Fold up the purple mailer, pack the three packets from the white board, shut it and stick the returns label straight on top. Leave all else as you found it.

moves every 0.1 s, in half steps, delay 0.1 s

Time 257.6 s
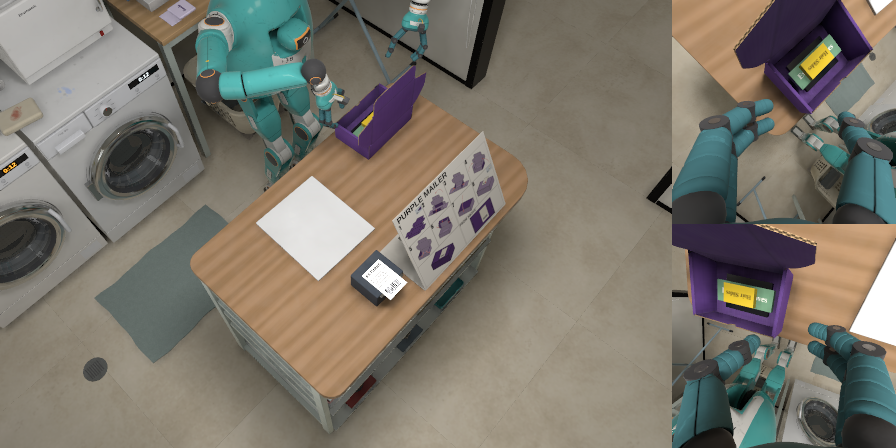C561 R486867554525596516464524410051t500465645i512533646m488534647e396820541 L547872619483589458402482502073t500567646i512477647m488478646e539822718

R532466477504414501500t500505500i500495500m500495500 L534466449497562483500t500483499
R538474474500416490500t500501500i500499500m500498500 L535464447495562483500t500480500
R543488470495422477500t500507499i500495500m500494499 L535468447497558483500t500482500
R548496467493428467500t500502500i500499500m500498500 L532472450496554485500t500486500
R552500465492428460500t500501500 L519480467498536490500t500489500
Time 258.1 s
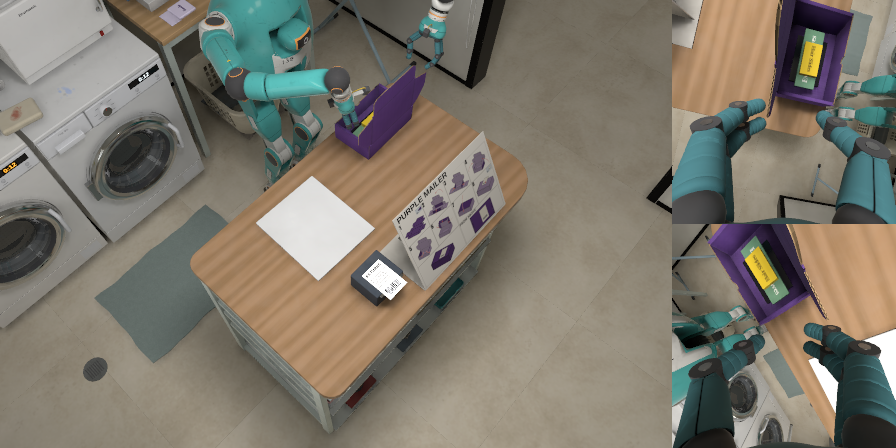C561 R496860546515595528540520411040t500471645i512529646m488529646e416823546 L556863605473591468418496557054t500543646i512472647m488472647e539824692

R554502466492430458500 L508492489499514494500t500488500
R536502477494452471500 Lt500498499i500502499m500502499
R515500492498480488500 Lt500498500i500500499m500499500
Lt500498499i500501499m500501500
Lt500492499i500503500m500503500
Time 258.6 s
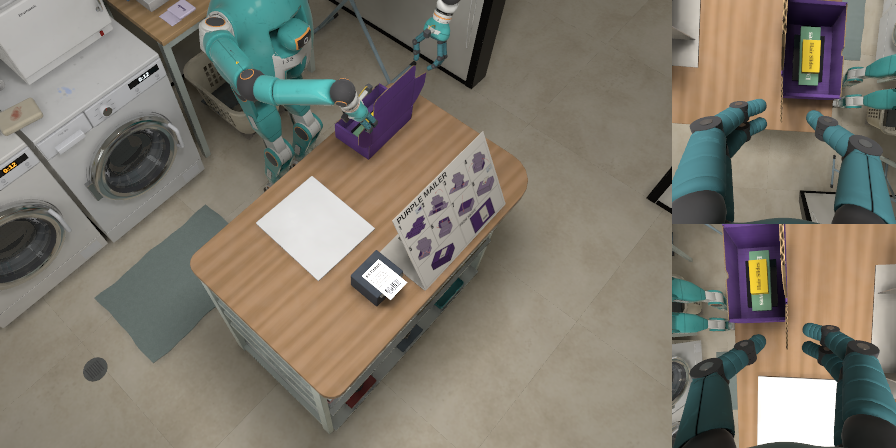C561 R505860540526591532576501435040t500471645i512528646m488528647e424827548 L558861602473591470425499566044t500534646i512473646m488473646e536824682

Lt500488498i500507499m500507499
Lt500500501i500499500m500499500
Lt500502501i500497501
L502498500t500504501
hold
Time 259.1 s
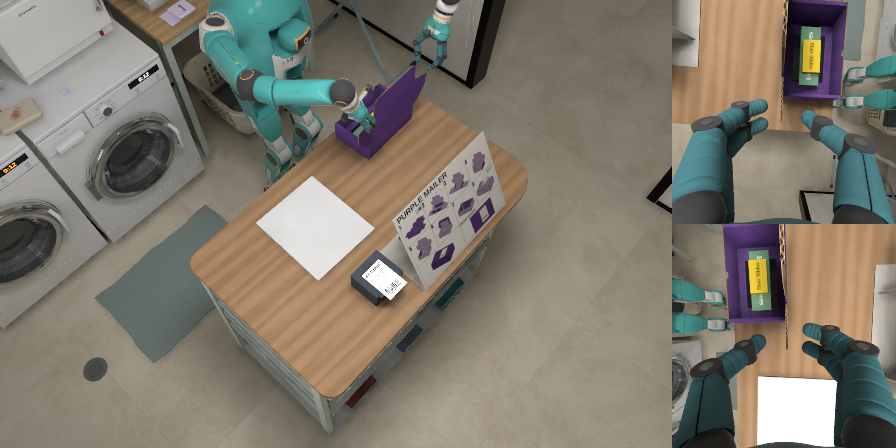C561 R505860540526591532576501435040t500471645i512528646m488528647e423827548 L558861602473591470424499566038t500529646i512474646m488474646e536824682

Li500499500
hold
hold
R511520510495500503500t500504500i500496500m500495500 L491522491505500497500t500495500i500505500m500504500
R520540517491500507500 L485542479509500493500
R520548517491500507500t500504500i500496500m500495500 L487548480509500493500t500495500i500505500m500504500
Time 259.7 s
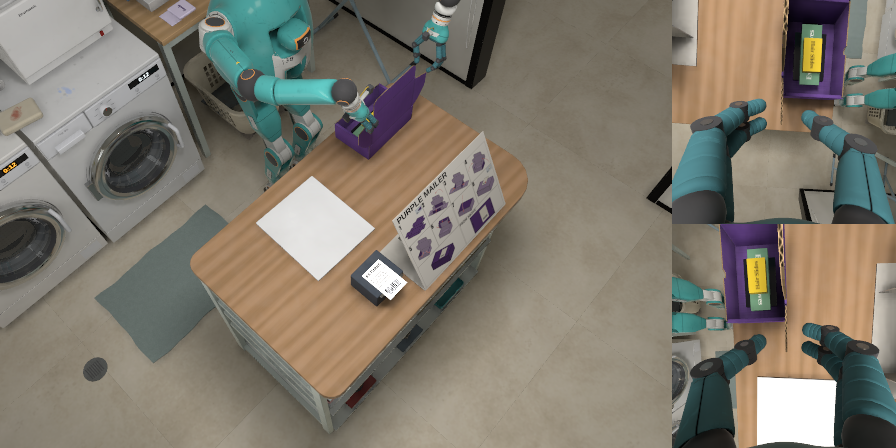C561 R506863541524592530576501435037t500472645i512527646m488526647e424828549 L557864601475593472424499566036t500527645i512474647m488474646e536824681

R513540510t500504500i500496500m500495500 L492538487t500495500i500505500m500504500e499506494
R507536509498500502500t500504500i500496500m500495500 L493534493t500495500i500505500m500504500
R505532509t500504500i500496500m500495500e500508498 L493530495t500495500i500505500m500504500
R503520505t500504500i500496500m500495500 L497520495t500495500i500505500m500504500
Rt500504500i500496500m500495500 Lt500495500i500505500m500504500
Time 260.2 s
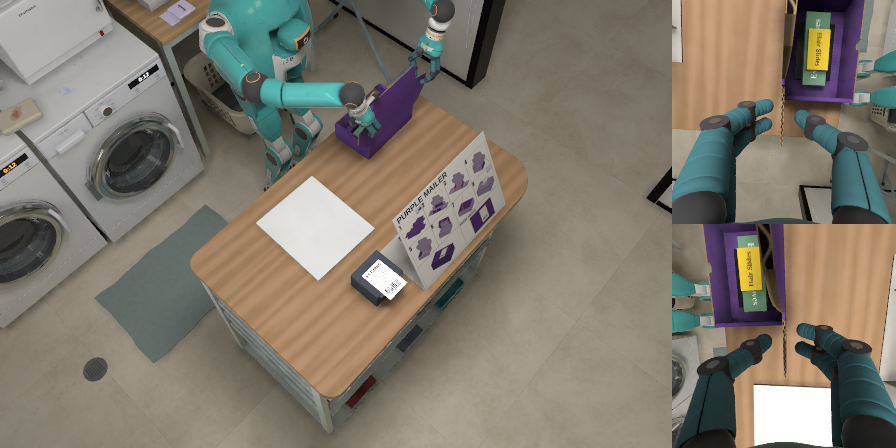C561 R509874544521594526576501435025t500478645i512521646m488519647e426832549 L554874598477594475424499565022t500520645i512481647m488480646e536827679

R500498500t500504501i500496501m500495500 Lt500495500i500505500m500504500
Rt500504500i500496500m500494499 Lt500495500i500505500m500504500
Rt500504500i500495500m500494500 Lt500495500i500505500m500504500
Rt500505500i500494500m500495500 L500502500t500495500i500506500m500504500
Rt500505500m500495500 Lt500495500i500506500m500504500
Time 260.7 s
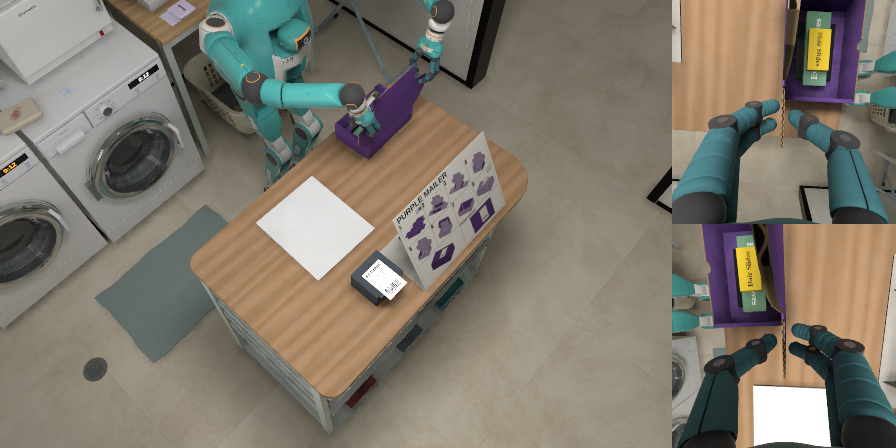C561 R509874544522594526576501435012t500484645i512516647m488512647e426832549 L555874597477594475424499565009t500512645i512488647m488485646e536828679

Rt500505500i500495500m500495500 Lt500495500i500506500m500504500
Rt500505500i500495500m500495500 Lt500495500i500506499m500504500
R500500502500502500500t500505500i500494500m500496500 L500500502500498500500t500500499i500501499m500504500
R495500503498518500500t500501500i500495500m500499500 L495500503500484498500t500501499m500504500
R491502509496536499500t500502499i500499499m500498499 L489500506501466496500m500504500
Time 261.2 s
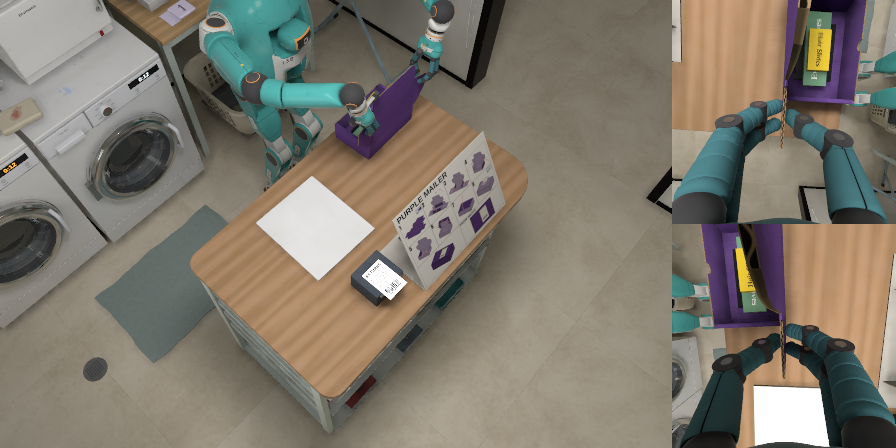C561 R509874544522594526574501433001t500490646i512508647m488507647e426832549 L554875597478594474423499564001t500509646i512491647m488490646e536828680

R488502512494552501500t500506497i500497498m500494497 L482498509503448494500t500497499i500503499m500501500
R487502516494564501500t500511495i500494497m500490496 L480498509505434497500t500491497i500506498m500504498
R489502521493576503500t500513494i500492496m500487494 L477500507504424499500t500487495i500510497m500508496
R490500523495584503500m500486494 L473500504504418499500t500487494i500509496m500512494e491458519
R496500526498586502500i500494497m500485493 L472500500504416501500t500489495m500515494
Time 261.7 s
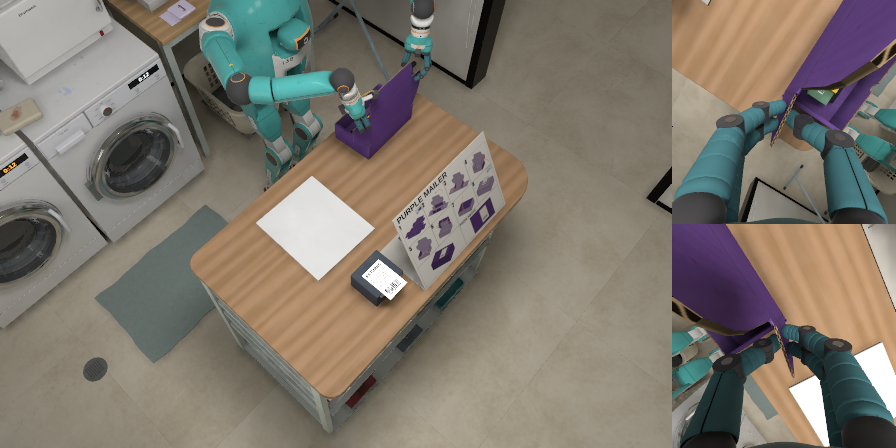C561 R506874548529595505525498403000t500491645i512505645m488509648e416828544 L550875600499595470401502510000t500507645i512495646m488487648e538822690

R500500526500586502500 L470500495502414502500m500515493
R504500527502586502500m500484493e525470522 L473500490502414502500
R508500528502586500500 L476500486503414505500
R510500524502582500500 L478500484501418506500
R513500520504578501500 L480502483499424506500
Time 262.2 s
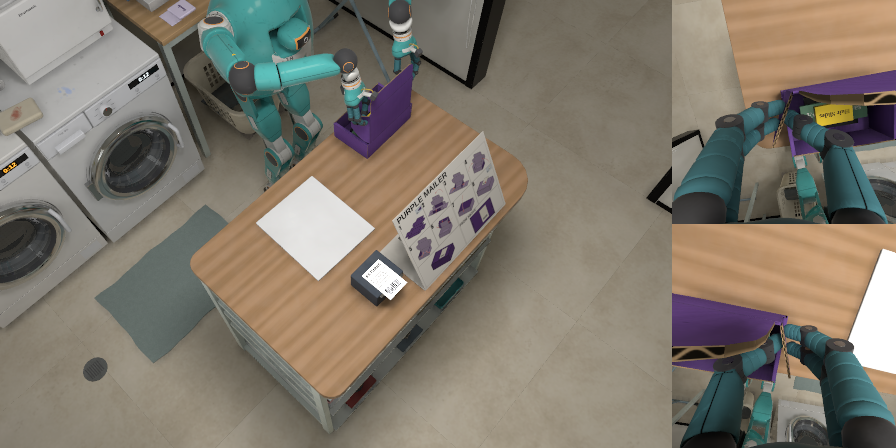C561 R506874554523596485447499415000t500492645i512507646m488508647e419820548 L544875599518596480424501435000t500507645i512494646m488489647e533812686

R513500518504570499500 L484502483499430506500
R509502518503560494500 L486504488497440504500
R493508521493536483500t500510495i500490496m500487494 L479510503487462492500e491478505
R477516529480514473500 L471518518477484476500
R469522530476502470500 L468524525474498470500
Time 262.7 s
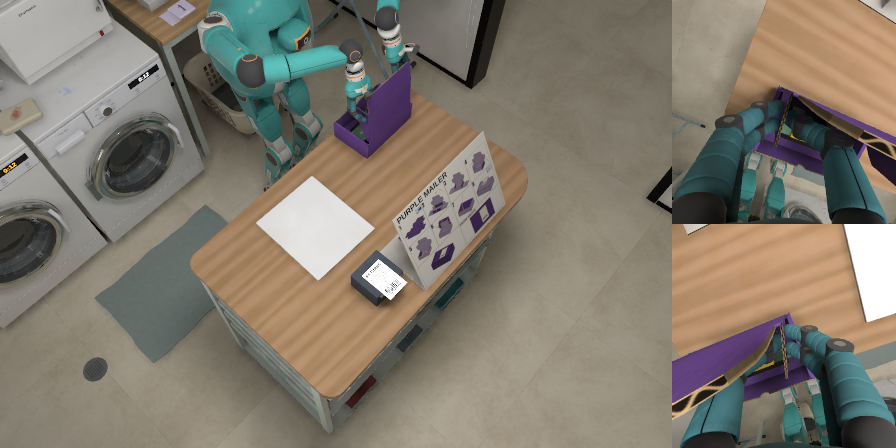C561 R506875558521594473413506452000t500492645i512507645m488507647e425817552 L539876598529594483465494406000t500507645i512494646m488489647e529808680

R472524526476496472500 L472526524476504472500
R474530522476492472500 L476530523478506470500
R474534522474490472500e487504492 L476534523479508468500
R475538520472492473500 L476538523479508466500
R479540517470492473500 L481540519477508466500
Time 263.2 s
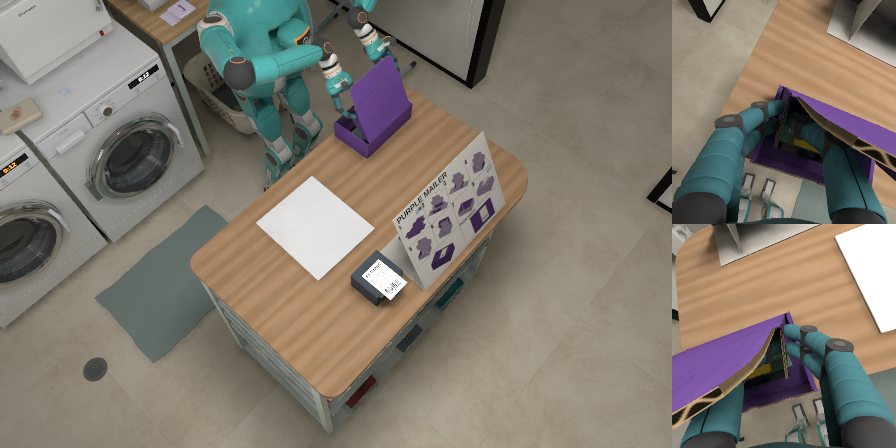C561 R498881565546575453418516445000t500492645i512506645m488507647e416816548 L532882605554575461458484411000t500507645i512494646m488489646e529804687

R483542516470492471500 L483542516477506466500
R483542516470494469500 L484542514477504466500
R486542514472496469500 L484542512477504466500
R488546514472496471500e561548526 L486544510477502466500e495568428
R490544513471496475500e591496565 L487544508481502469500e470544406
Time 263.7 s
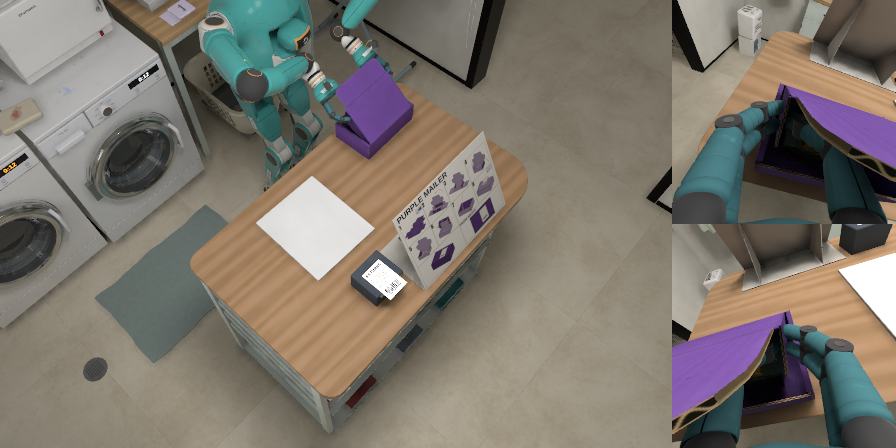C561 R493892569565544438426521436000t500492645i512506645m488507647e423828548 L527893610570545445448480417000t500507645i512494646m488489646e532816678

R495536507473496480500e606460599 L489538504484504471500e435508385
R500516502484496487500e571468576 L496518501491504480500e440492416
R502502498e525486532 Le473494465
R502502498
hold
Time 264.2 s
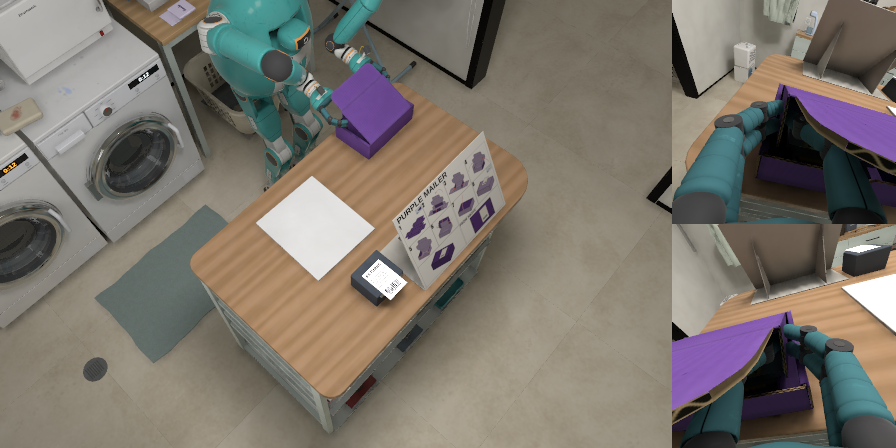C561 R491897571571526435430520432000t500492645i512506645m488507647e442824563 L526898611575526439443481420000t500507645i512493646m488490646e522821658

hold
R504500501498500500500t500507497i500494497m500490495 Lt500493497i500508497m500509496
Rt500503499i500498499m500496498 Lt500498499i500503499m500503499
Rt500499500i500501500m500501500 Lt500501500i500499500m500499500
Rt500498500i500502500m500502500 Lt500502500i500498500m500498500
Rt500496500i500503500m500503500 Lt500503500i500497500m500497500
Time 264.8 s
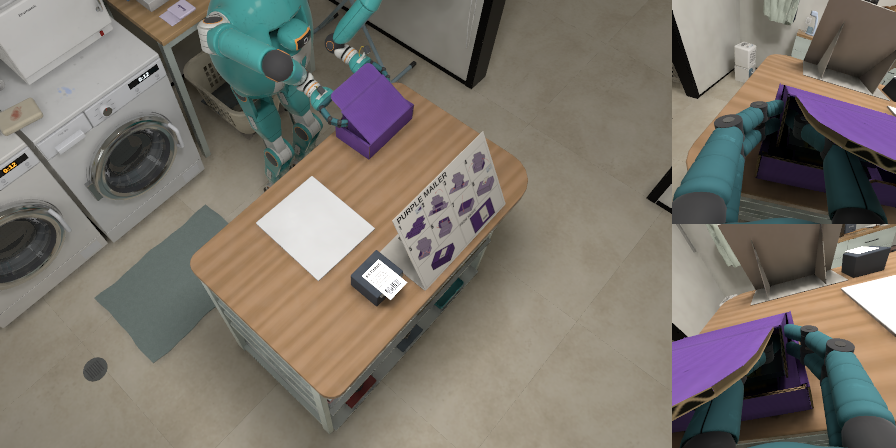C561 R491897571571526434430519432000t500491645i512507646m488509647e442824563 L526898611575527440443481420000t500508645i512492646m488489647e522820657

Rt500495500i500504500m500503500 Lt500504500i500496500m500496500
Rt500488500i500513500m500513498 L500502498t500513500i500487500m500488499
Rt500480501i500523501m500520498 Lt500521500i500478499m500478498
Rt500481501m500525497 Lt500521501i500477500m500474498
Rm500516499 Lt500515500i500486500m500487500
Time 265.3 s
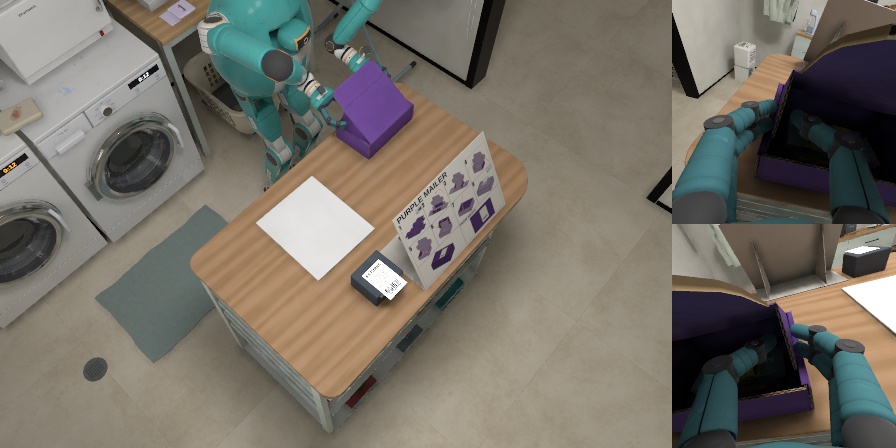C561 R492897571571526435430519431023t500479645i512519646m488520646e442824564 L526898611575527440442481420023t500519645i512481646m488477646e522821657

Rm500506500 Lt500507500m500498501
Rm500499501
R496500501 L497498504500500498500
R480494513491498503500m500498501e512496516 L487492518505504491500m500502500
R461488518483500507500e522492530 L482488540513506484500
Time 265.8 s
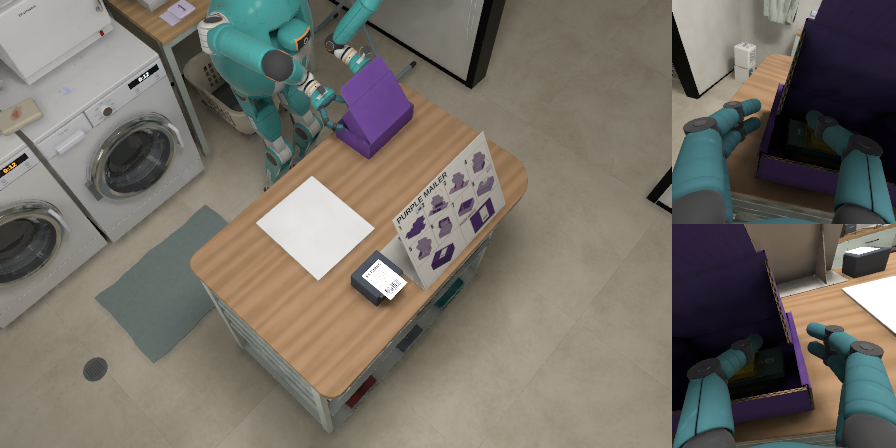C561 R492897571571526434430519431050t500467646i512533647m488534646e442824564 L526898611575526440442482420050t500534646i512467646m488466647e522821657

R443488489477512519500e511490518 L513490563521490481500
R437494448480524527500e489484494 L549494574529474484500
R458498419497520532500 L562484556523472508500
R488498407519512533500t500499499 L558468533511474532500
R515500415538500530500e360432424 L544458517499480546500
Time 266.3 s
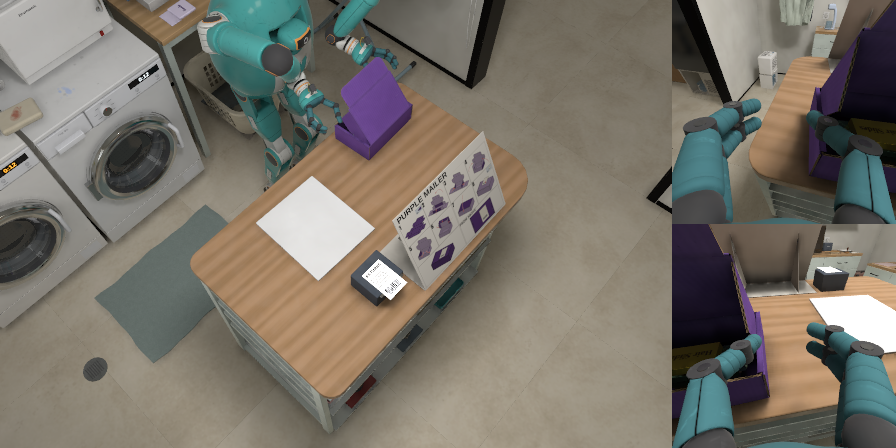C561 R478895563558530424422495438050t500466646i512533647m488533647e440817564 L533895626584530454451503413050t500534646i512467646m488467647e523814662

R537502429551490526500e341466417 L532456505492484553500e520428649
R560502436555482523500e359496432 L525452494490484555500e517456650
R580504439556478519500e404516455 L524446490488482555500
R578502451549478514500e453518477 L516450486487482545500
R562500465539482508500e491508493 L504458484491484533500
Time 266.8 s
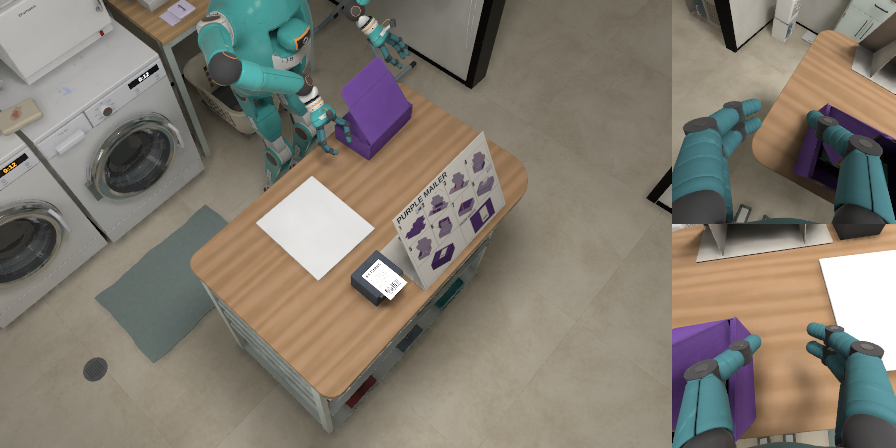C561 R490896543553570453428507430050t500465645i512533647m488533647e405810547 L541883628567565465473478406050t500534646i512467646m488467647e528797700

R553502472531484507500e512508500 L500466486494484527500
R552502476529486507500e521522497 L500466486492484525500
R561502485529484507500e528548490 L499458482490480527500
R569516498533482509500e545578487 L497456479491476531500
R573516509535480509500 L498450475491474535500
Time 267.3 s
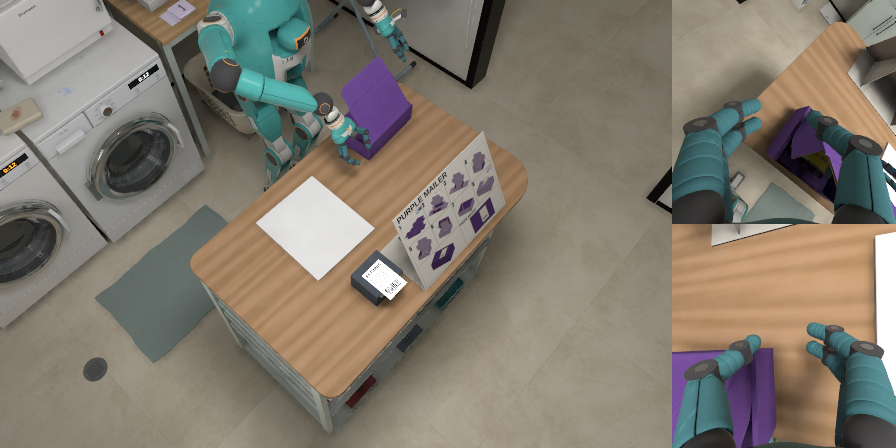C561 R507896536553583485439526425050t500465645i512533647m488533647e408816545 L541872623552579469497465406050t500534646i512467646m488467647e525793707

R569520537529480509500 L494446463490470539500
R563526564521482505500 L488450448491466543500
R561528576517486505500 L478466420498464542500
R559530576515488506500 L467482396504462541500
R557530574515488506500 L463494385506464539500
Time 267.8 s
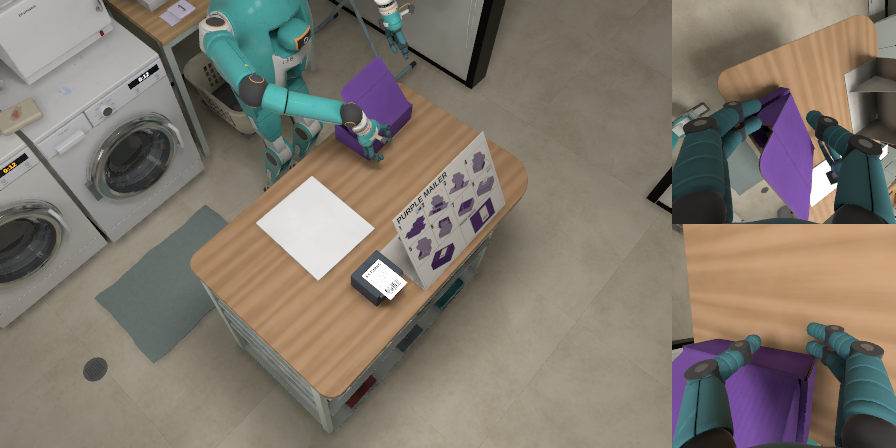C561 R525902547547587515449541424050t500465645i512533647m488533647e426835549 L538859610528593475538466414050t500534646i512467646m488467647e523791698

R552528571514488504500 L467496388505466535500
R530522555510492502500 L471496398505468531500
R507518535504496501500 L473494411504470527500
R493514521 L479496428503476521500
R487516518 L490500462502488510500
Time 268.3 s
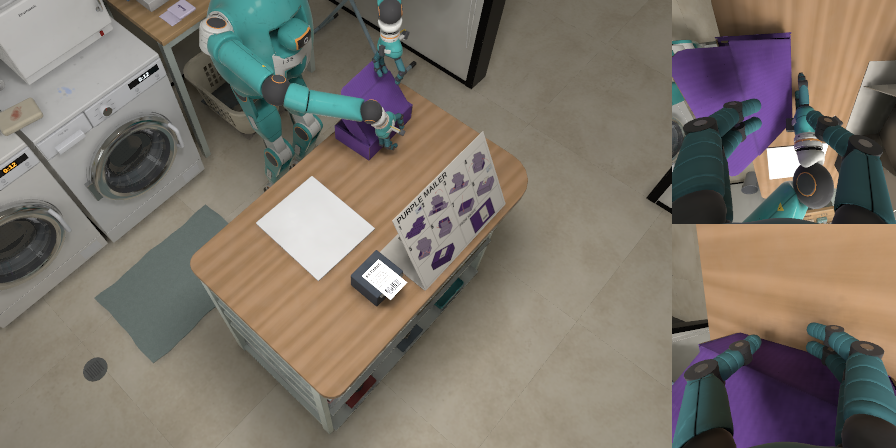C561 R536909564542586528454547425050t500465645i512533647m488533647e439844557 L528858582502599487571489430050t500534646i512467646m488467647e515801663

R488514514
L504498503498500500500
R497502504 L502498502
hold
hold
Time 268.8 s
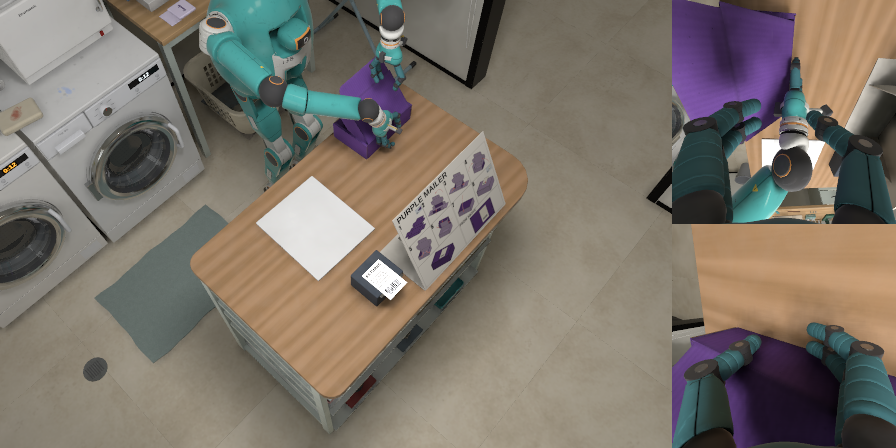C561 R534911567542586528454547425050t500465645i512533647m488533647e437843556 L526858577498599488575493434050t500534646i512467646m488467647e513805657

hold
L475520518500500498500t500503500i500497500m500498500
L450542537503500496500t500511500i500489500m500489500
L445552544503500496500t500519500i500481500m500481500e510470540
Rm500500499 L447556540501500496500t500525500i500475500m500475500
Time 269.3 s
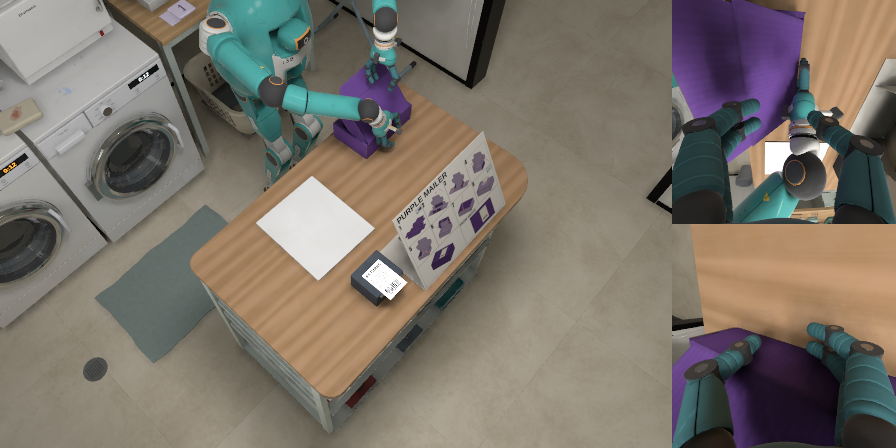C561 R534912567542586528454547425050t500465645i512533647m488533647e437843556 L521862581500599489575492434055t500537646i512464646m488465647e515802662

L454562537499500496500t500527500i500478501m500474500
L458568534497500495500t500518500i500481500m500481500
L465572531493500493500i500483498m500485498
Rm500500501 L469574528491500491500t500503499i500492499m500490498
L477572521492500489500i500496499
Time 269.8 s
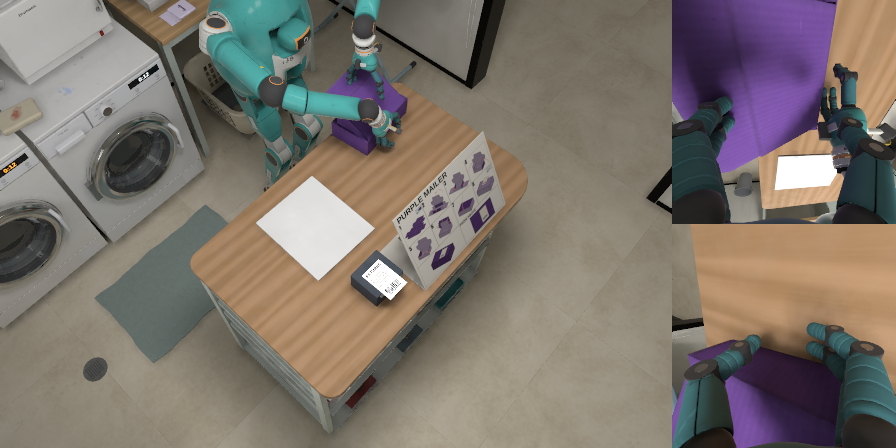C561 R534912567542586528454547425050t500465645i512533647m488533646e437843556 L509880591505599485574486434117t500568646i512435647m488433647e517797669

L482566513490500488500m500501500
L489562508490500488500
L495556505488500486500
L500548500486500484500
L504540499486500484500m500501500e465492466
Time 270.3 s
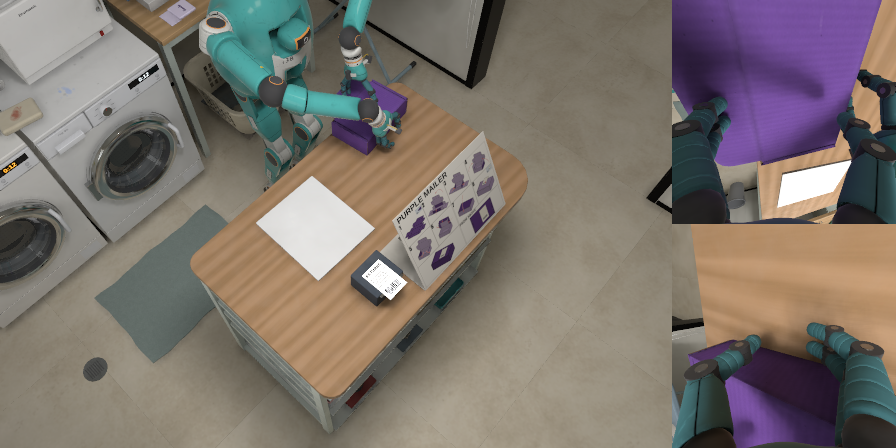C561 R534912567542586528454547425050t500465645i512533647m488533647e437843556 L505898594517596476572472436122t500569645i512429646m488431646e513796665

L507530495i500507502m500503501e474494474
L507518497i500508504m500505502
L495504509500500498500i500511505
L478492523504500503500i500512505m500507503
L477468521512498512500t500499501i500510504e528504531
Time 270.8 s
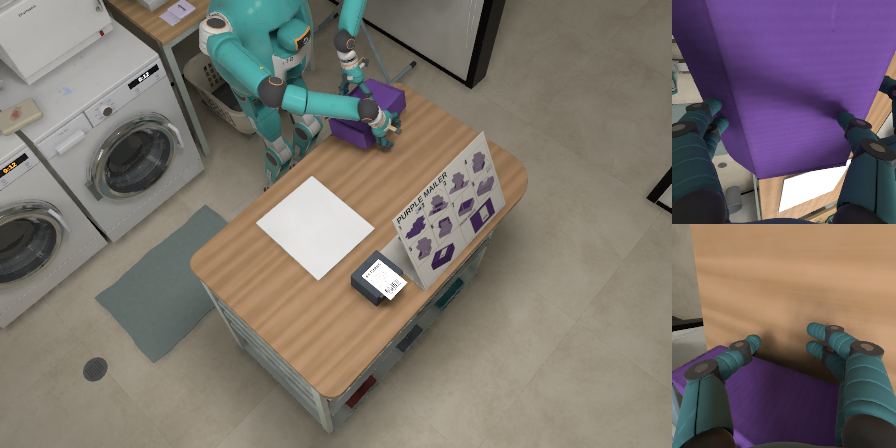C561 R533912567542586528454547425050t500465645i512533647m488533647e437843555 L503902596520594473570467437124t500570645i512427645m488430646e509795662

L481448515521500523500i500506502m500501501e546518542
L490462511515502519500i500502500m500499499e532514527
L497488504507500507500i500499499m500498499e511506508
L500500500502500502500i500496498e502502500
L500496498i500495499e498496502
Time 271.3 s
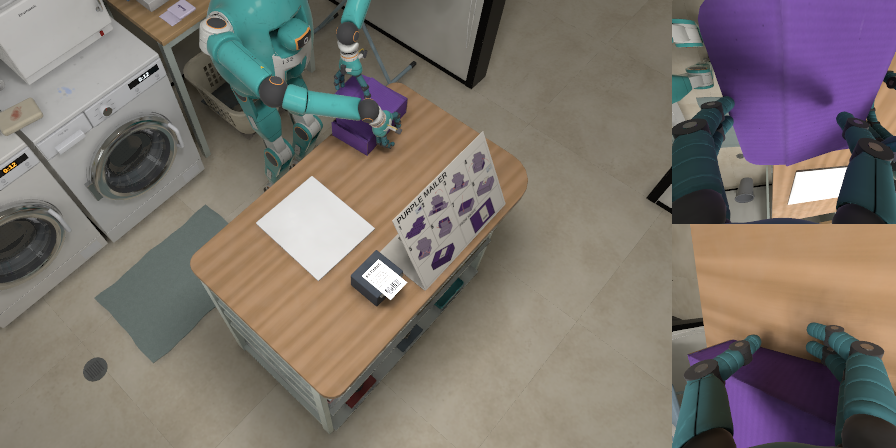C561 R534912567542586528454547425050t500465645i512533647m488533647e437844555 L499895600507599485574485435117t500569646i512437648m488433647e516797668

Li500496499e500500500
hold
hold
L496494501500496500500
L491484505500492500500
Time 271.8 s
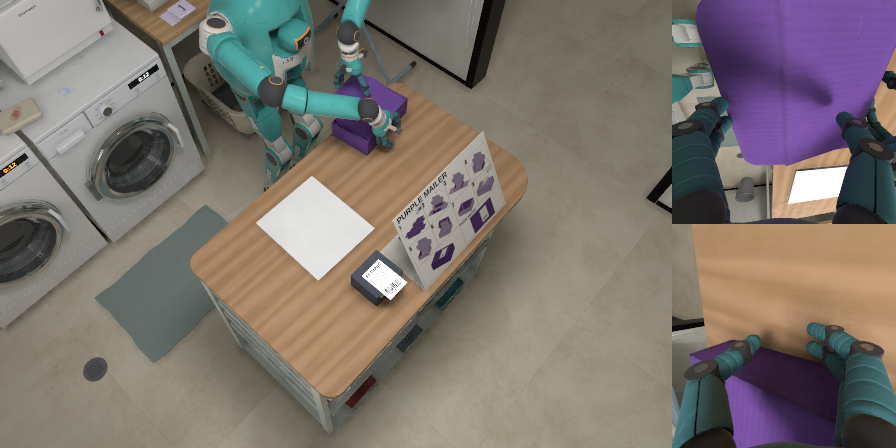C561 R534911567542586528454547425050t500465645i512533647m488533647e437843555 L499894600507599484574484434119t500569646i512432647m488433647e516797669

L489482508502492500500
L486486510504494503500
L486490510503496505500
L486492510503498507500
L491496507503500505500
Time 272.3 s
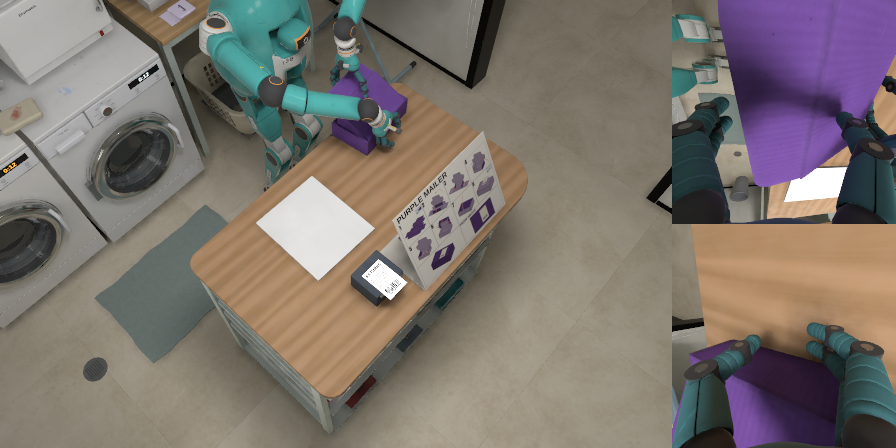C561 R534911567542586528454547425050t500465645i512533647m488533647e437843555 L495890602506599487578487439119t500569646i512432647m488432647e514794670

hold
hold
hold
hold
L511500496505500507500
L522500491510498514500
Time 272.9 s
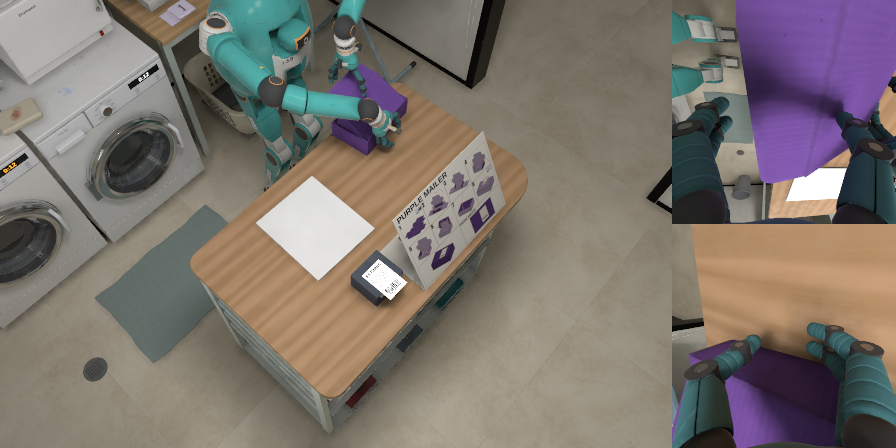C561 R534911567542586528454547425050t500465645i512533647m488533647e437843555 L494890603504599488578489438119t500569646i512432647m488432647e515794670

L528500492511498518500
L526500492512500516500
L524500490507504509500
L520500489504506503500
L520502489502508500500
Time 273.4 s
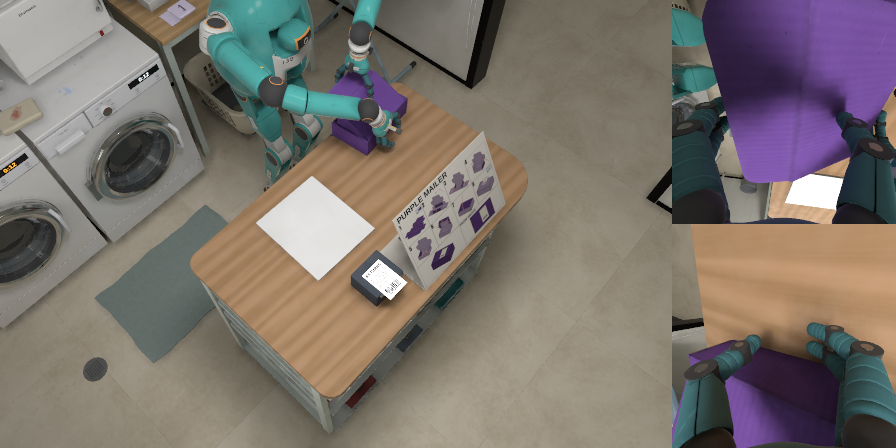C561 R534912567542586528454547425050t500465645i512533647m488533647e437843555 L500890601492600497578505438119t500569646i512432647m488432647e521802669

L522502487500510500500
L524502488500508500500
L524502488498508500500
L520502487491506493500
L520502487484502483500i500503501
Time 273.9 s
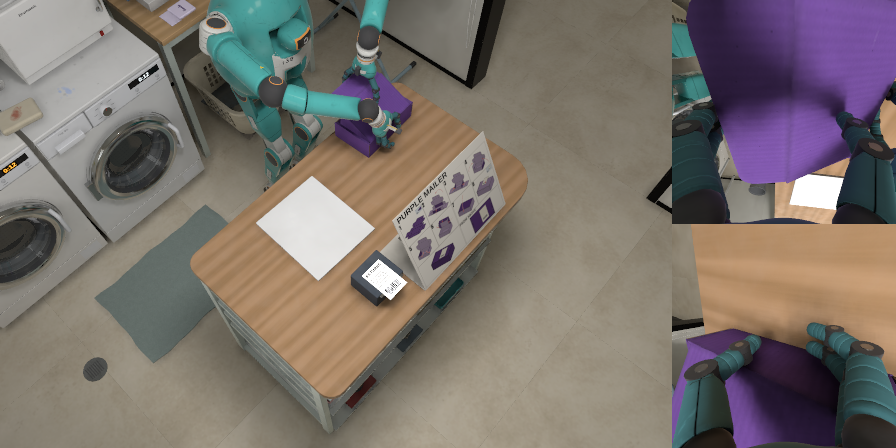C561 R534911566542586528454547425050t500465645i512533647m488533647e437843555 L506890598491600499573506432122t500569646i512430646m488431646e522806668

L525504484479500477500i500505501
L529510480474498472500i500507502m500505502
L534510477474498472500i500509503m500507503
Rt500500501 L536506475477500476500i500510503m500508503
Rm500499499 L534500475481500481500i500510503m500508503
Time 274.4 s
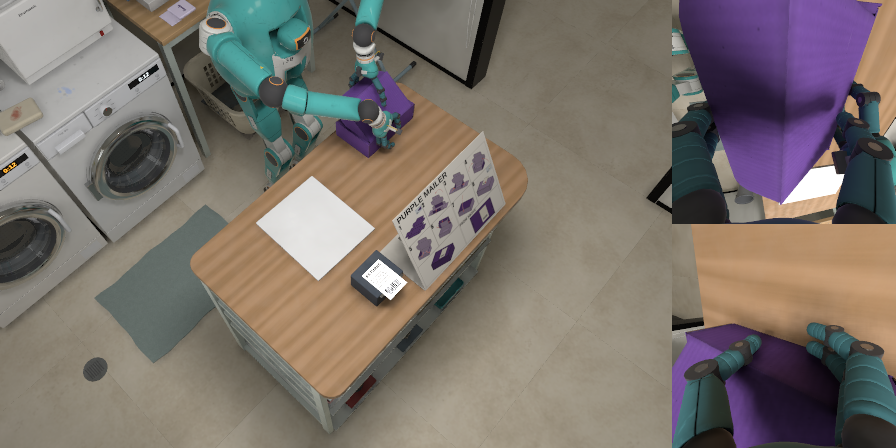C561 R534911566542586528454547425050t500466645i512533647m488533647e437844555 L513892593511597480570478432124t500569646i512428645m488428645e520801670

R500500502500500500500 L530498474484500483500m500507503
L531494472486500486500i500507502m500506502
R500502502 L528494474488500488500i500505502
L517496484e491494493
L507498495i500502501m500502500
